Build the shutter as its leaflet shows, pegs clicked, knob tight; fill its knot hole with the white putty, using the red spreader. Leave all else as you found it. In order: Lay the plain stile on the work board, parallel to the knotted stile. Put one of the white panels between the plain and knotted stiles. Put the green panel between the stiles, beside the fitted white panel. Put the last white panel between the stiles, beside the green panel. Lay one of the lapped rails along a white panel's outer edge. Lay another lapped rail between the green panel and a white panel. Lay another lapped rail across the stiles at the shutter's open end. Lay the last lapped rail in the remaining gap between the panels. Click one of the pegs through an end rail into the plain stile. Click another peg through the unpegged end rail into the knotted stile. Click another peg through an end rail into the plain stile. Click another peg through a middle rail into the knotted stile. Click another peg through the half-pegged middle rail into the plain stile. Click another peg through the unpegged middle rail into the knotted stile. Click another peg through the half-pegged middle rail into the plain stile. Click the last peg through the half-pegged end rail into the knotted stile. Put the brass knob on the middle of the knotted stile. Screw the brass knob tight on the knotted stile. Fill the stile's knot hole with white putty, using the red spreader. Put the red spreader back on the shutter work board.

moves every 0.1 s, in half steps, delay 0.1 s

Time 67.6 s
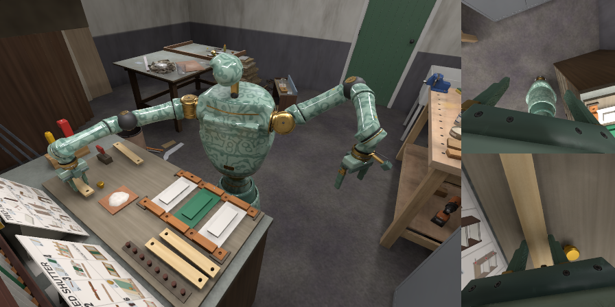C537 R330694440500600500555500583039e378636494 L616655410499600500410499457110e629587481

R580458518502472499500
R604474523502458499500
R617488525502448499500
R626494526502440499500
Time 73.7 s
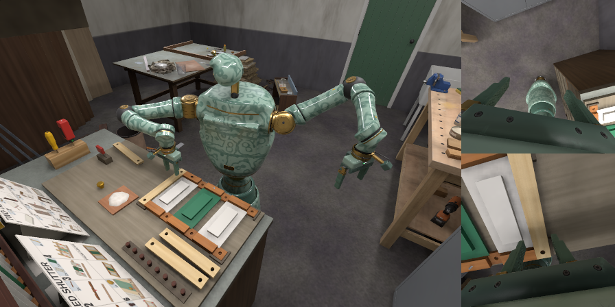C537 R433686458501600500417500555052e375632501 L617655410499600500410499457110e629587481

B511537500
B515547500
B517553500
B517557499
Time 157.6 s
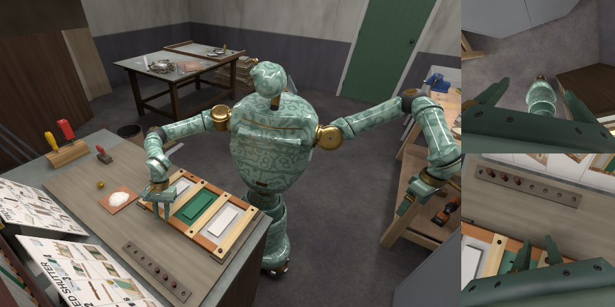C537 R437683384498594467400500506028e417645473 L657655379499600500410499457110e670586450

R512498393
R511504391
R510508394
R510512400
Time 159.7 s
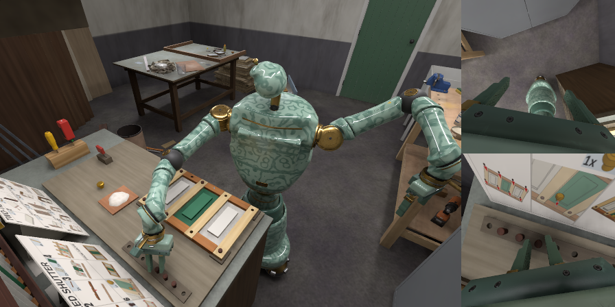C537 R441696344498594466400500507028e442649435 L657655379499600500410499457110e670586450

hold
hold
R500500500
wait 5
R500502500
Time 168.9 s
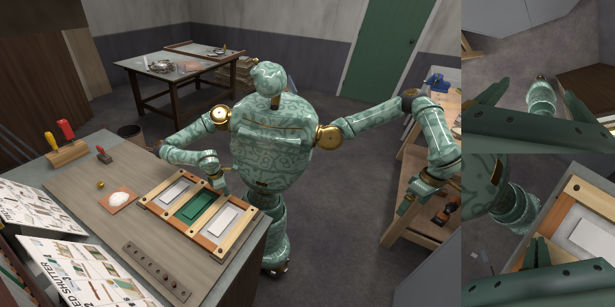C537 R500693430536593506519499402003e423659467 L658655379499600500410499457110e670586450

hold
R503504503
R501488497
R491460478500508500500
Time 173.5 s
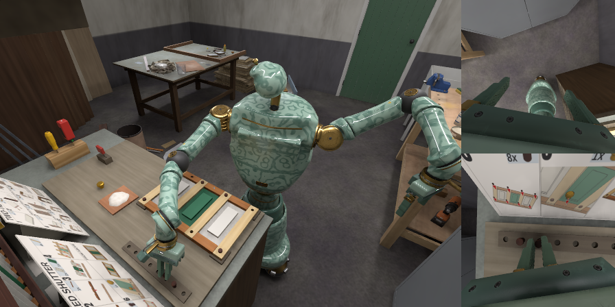C537 R449692339490594469405500532014e447645429 L657655379499600500410499457110e670586450

R520458563
R528472581
R531486589500500500500
R531492591
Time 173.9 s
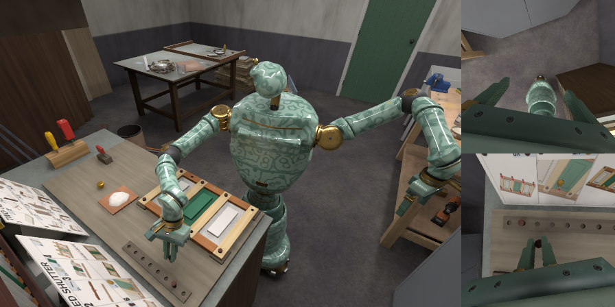C537 R454684351489594468405500532014e438645437 L657655379499600500410499457110e670586450

R531496589
R533500588
R531508584
R525514572
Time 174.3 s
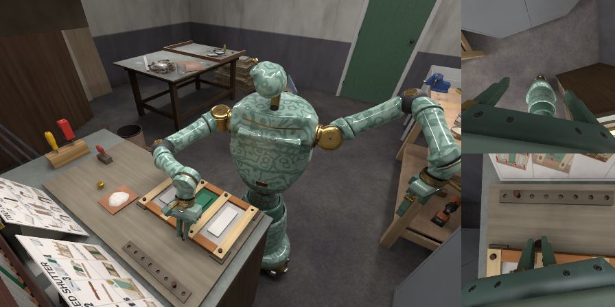C537 R462683373489594467405500532014e427645451 L657655379499600500410499457110e670586450

R517520545
R507522521
R502514508
hold
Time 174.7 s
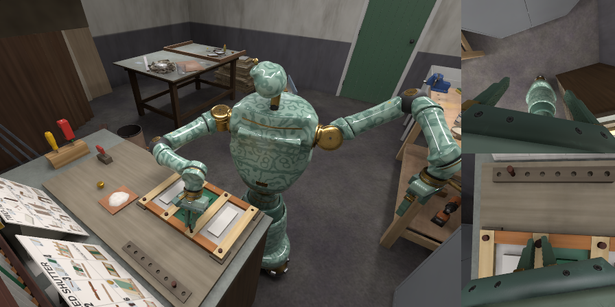C537 R465687381489594468405500532014e425646454 L657655379499600500410499457110e670586450

hold
R500500500498500501500
R500504500
R498508501496500501500
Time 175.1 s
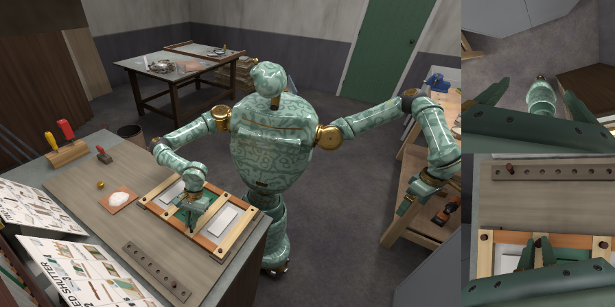C537 R465687381489594467405500532014e425646454 L657655379499600500410499457110e670586450

R498510501
R498510501497500499500
R500510500
R500510500
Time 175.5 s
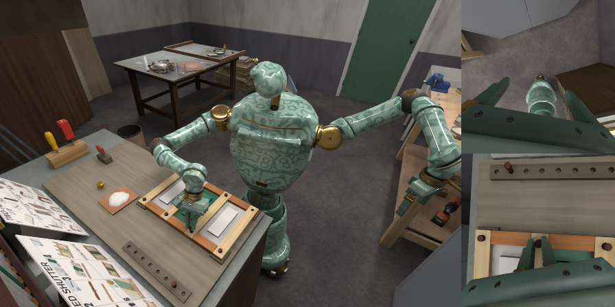C537 R465690381489593465405501532015e425648455 L657655379499600500410499457110e670586450

R500510500
R500510500
R500510500
R501508502
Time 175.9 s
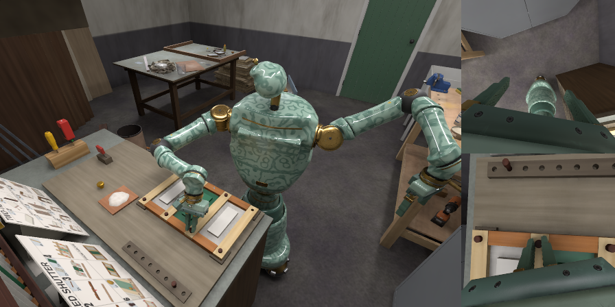C537 R465692381489593465405501532014e425650456 L657655379499600500410499457110e670586450

R501506502
hold
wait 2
R500506500
R500510500
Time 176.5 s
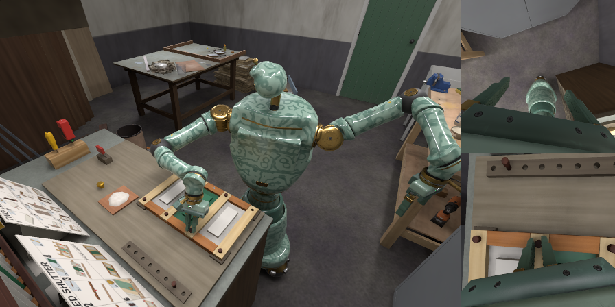C537 R465693381489593465405501532014e425650456 L657655379499600500410499457110e670586450

R498514501
R498518501
R498522501
R498522501
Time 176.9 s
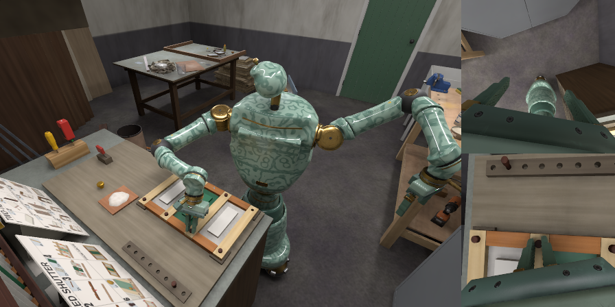C537 R465694381489593464405501532014e425651456 L658655379499600500410499457110e670586450

hold
hold
R500508500
R501502502
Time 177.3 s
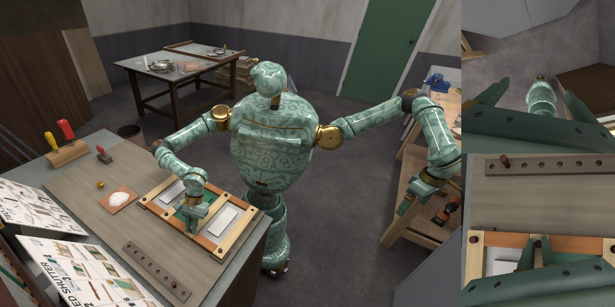C537 R465695381489593464405501532015e425651456 L658655380499600500410499457110e670586450

R501500502
hold
hold
R501500502500500500514
hold
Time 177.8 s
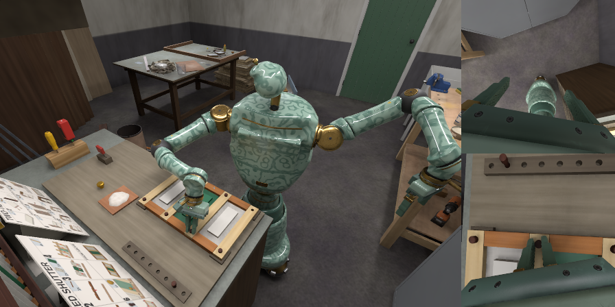C537 R465695381489593465405501532014e425651456 L657655379499600500410499457110e670586450

hold
hold
R500492500
R500480500
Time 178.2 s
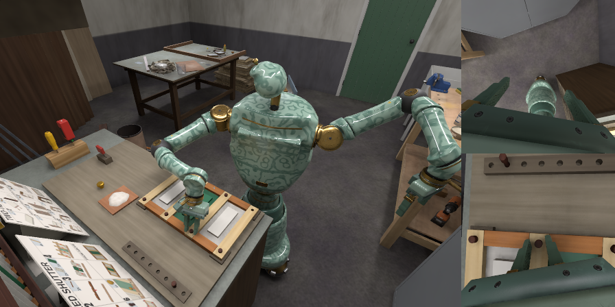C537 R465695381489593465405501532028e425651456 L657655379499600500410499457110e670586450

R499464492500502500500
R496446476498504501500
R492448450496508501500
R488464424495512504500
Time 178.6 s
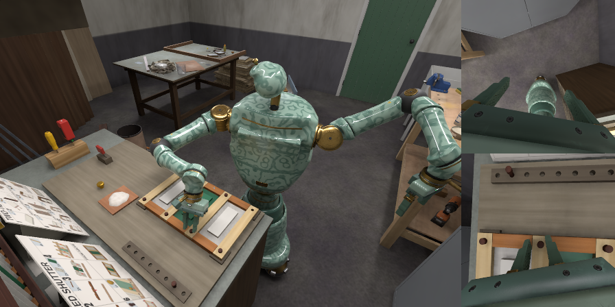C537 R464687379488593464406501534028e425647453 L657655379499600500410499457110e670586450

R486480406495516504500
R486492404492516502500
R485498402490516503500
R483500402491516505500
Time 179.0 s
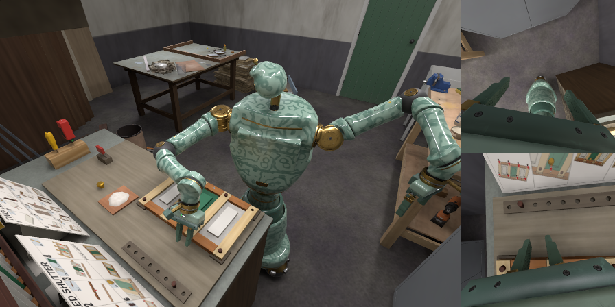C537 R461682360483591463410501544028e434645441 L657655379499600500410499457110e670586450

R486506406491516505500
R488512411493514504500
R489516432495510504500
R492516461
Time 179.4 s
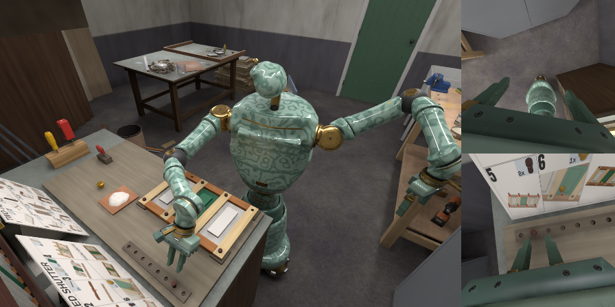C537 R457684337475589462416500555028e452643426 L657655379499600500410499457110e670586450

R496514482
R498506494496500501500
R500502500
hold
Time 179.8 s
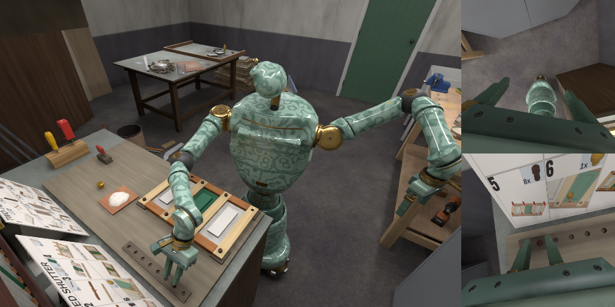C537 R457687333474588461417500556028e454644425 L657655379499600500410499457110e670586450

hold
R500506500
R500516500
R500528500502500499500
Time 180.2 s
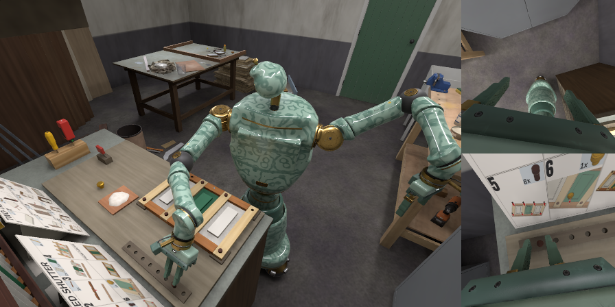C537 R457687333474588460417501556028e454644425 L657655379499600500410499457110e670586450

R500536500
R501532502
R501520502
hold
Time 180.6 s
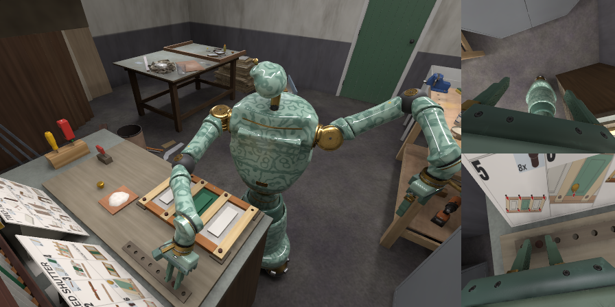C537 R457694333474588461417500556028e455647425 L657655379499600500410499457110e670586450

hold
R500500500500500500478
hold
hold
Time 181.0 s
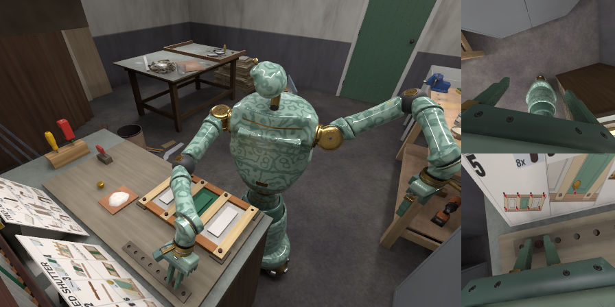C537 R457696333474588461417500556014e456648425 L657655379499600500410499457110e670586450

hold
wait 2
R499484503
R502470506
R521458525500494500500
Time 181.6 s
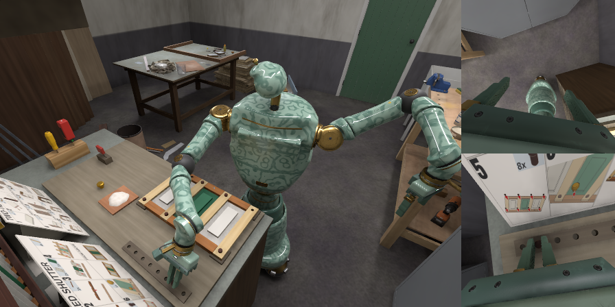C537 R457692334474588461417500556014e455647425 L657655379499600500410499457110e670586450

R542454545501488502500e459490522
R558464563500480500500
R566478573502472499500
R571486578502466499500
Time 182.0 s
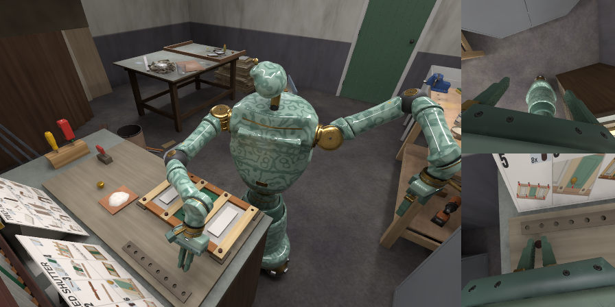C537 R467685344478588457411500546014e447646430 L657655379499600500410499457110e670586450

R572492580502464499500
R574496579502464499500
R575496581502464499500
R575498581502464499500
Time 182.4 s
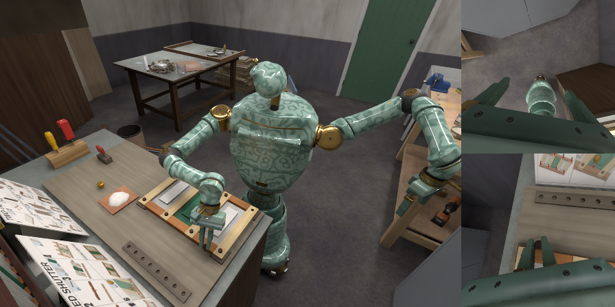C537 R485683363492588453401500517014e438648438 L657655379499600500410499457110e670586450

R575500581502464499500
R575498581502464499500
R575496581502462499500
R575498581502462499500
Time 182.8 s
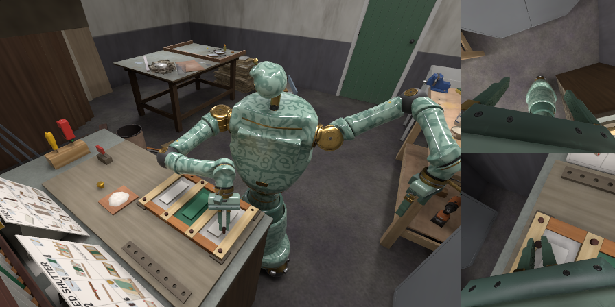C537 R501682380505588453401500490014e436649440 L657655379499600500410499457110e670586450

R575500581502464499500
R575500583502464499500
R573502584502466499500
R569508578502472499500e529510478
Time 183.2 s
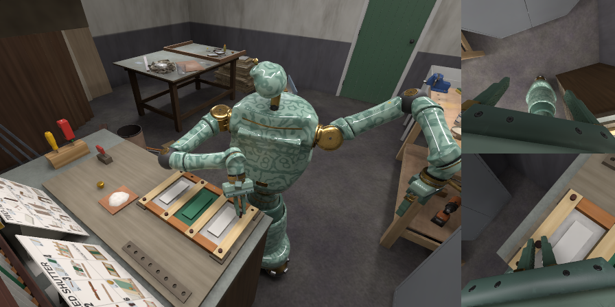C537 R515682395515588455406500467014e438649438 L657655379499600500410499457110e670586450

R563512570500480500500e534512474
R541518548e526514483
R520520523
R507514510
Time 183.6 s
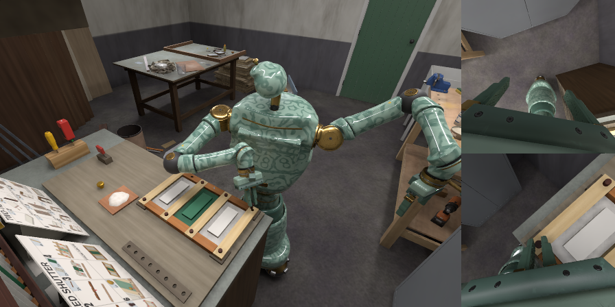C537 R527686408521588457410500456014e445652434 L658655379499600500410499457110e670586450

hold
hold
hold
R500502500
R501504497499498498500
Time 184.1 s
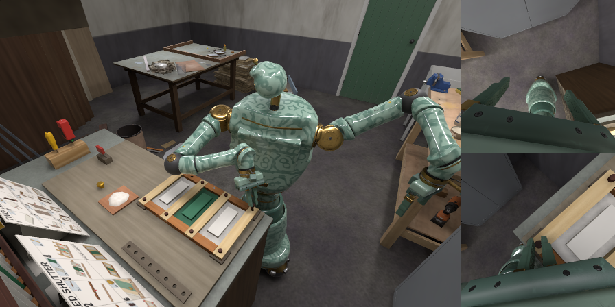C537 R527687408521588457410500456014e445653434 L657655379499600500410499457110e670586450

R502506499
R502508499497500497500
R502508499
R500508500
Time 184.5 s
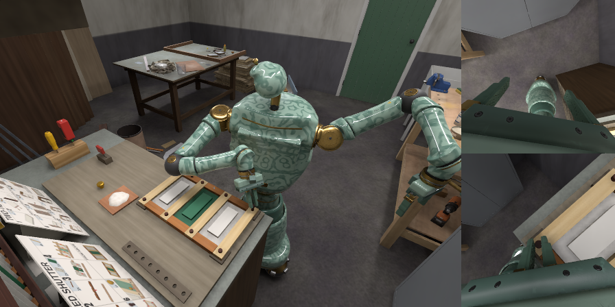C537 R527689408523587456410501456014e444656435 L657655379499600500410499457110e670586450

R500508500
R501510502
R501510502
R500508500
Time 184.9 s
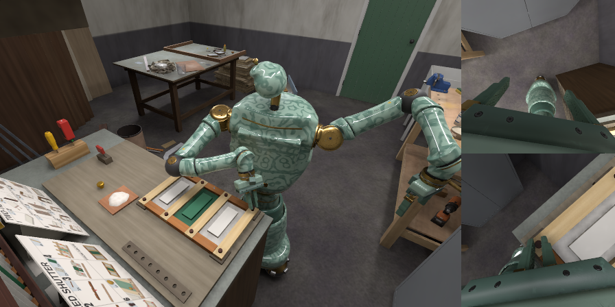C537 R527691408523587456410501456014e444658436 L657655379499600500410499457110e670586450

R500508500
R499508503
R499506503
R500504500
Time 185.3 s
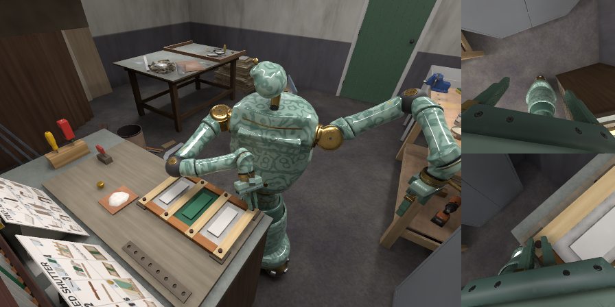C537 R527692408523587456410501456014e444659437 L657655379499600500410499457110e670586450

hold
hold
R500506500
R500510500
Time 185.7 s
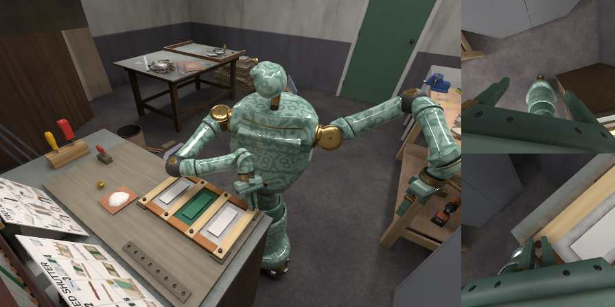C537 R527692408523587456410501456014e444659437 L657655379499600500410499457110e670586450

R500514500
R500518500
R501520502
R501516502
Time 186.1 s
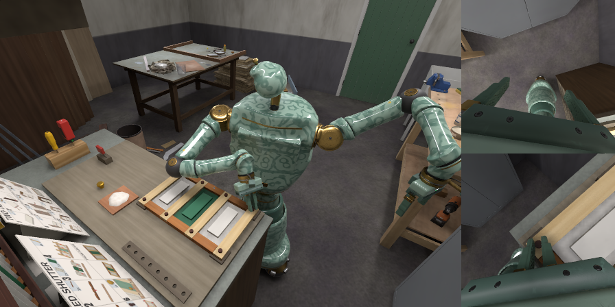C537 R527694408523587456410501456014e444661438 L657655379499600500410499457110e670586450

R501516502
R500512500
R501506502
R501500502
hold
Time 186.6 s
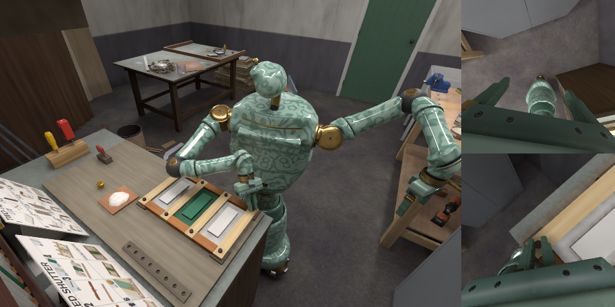C537 R527694408522587456410501456014e444661438 L657655379499600500410499457110e670587450

hold
hold
hold
R501498502500498500515
hold
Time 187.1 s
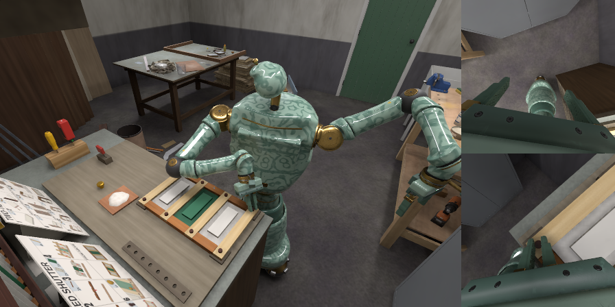C537 R527694408523587456411501455019e444661438 L657655379499600500410499457110e670586450

R500500500
hold
R500492500
R500482500
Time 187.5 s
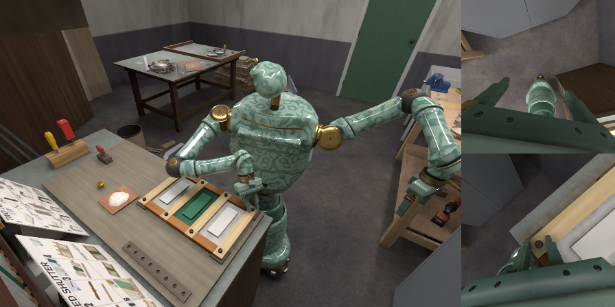C537 R527694408523587456411501455029e444661438 L657655379499600500410499457110e670586450

R500464500
R501444502
R501446502
R500466500e503474489
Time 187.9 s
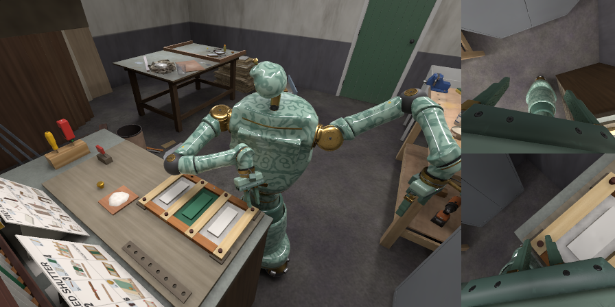C537 R527684408523587456411501455029e444651434 L657655379499600500410499457110e670586450

R500484500
hold
hold
hold
B499498500
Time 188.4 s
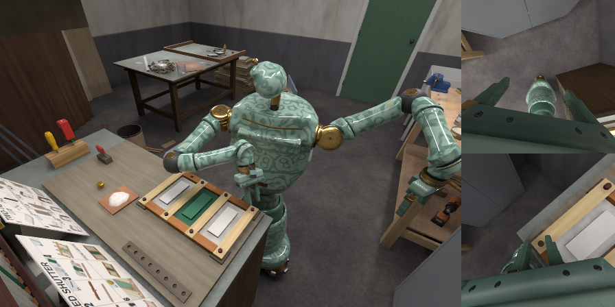C537 R527682408523587456411501455029e444650433 L657655379499600500410499457110e670586450

B497494500
B494488500
B491480500
B489474500
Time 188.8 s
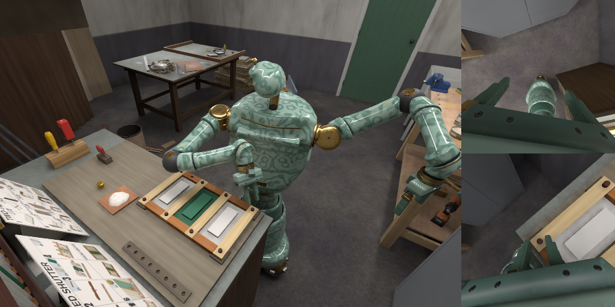C537 R526682410523587456411501455029e442650435 L656655381499600500410499457110e668586452

B486469500
B483463500
B482459500
B480456500
